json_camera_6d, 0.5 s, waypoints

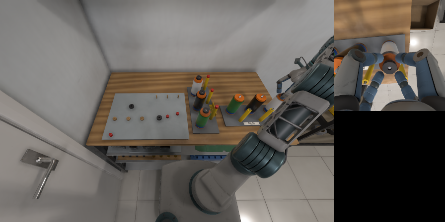R 634 -91 701, 1 58 82, 66 61 -44, 42, tips 0 -30 158, 30 0 157, 0 30 158, -30 0 157. Base. Head 2 55. Camera 687, 0 -57 -82
{"arm": {"position": [0.634, -0.091, 0.701], "rotation": [0.752, -0.542, 0.376, 0.659, 0.613, -0.435], "gripper": 0.042, "thumb": [0.000, -0.030, 0.158], "index": [0.030, 0.000, 0.157], "middle": [0.000, 0.030, 0.158], "ring": [-0.030, 0.000, 0.157]}, "base": [0.000, 0.000, 0.000], "head": [0.033, 0.960]}

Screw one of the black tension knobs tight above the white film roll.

{"arm": {"position": [0.635, -0.090, 0.700], "rotation": [-0.235, -0.795, 0.559, 0.972, -0.192, 0.135], "gripper": 0.042, "thumb": [0.000, -0.030, 0.158], "index": [0.031, 0.000, 0.157], "middle": [0.000, 0.031, 0.158], "ring": [-0.031, 0.000, 0.157]}, "base": [0.000, 0.000, 0.000], "head": [0.033, 0.960]}
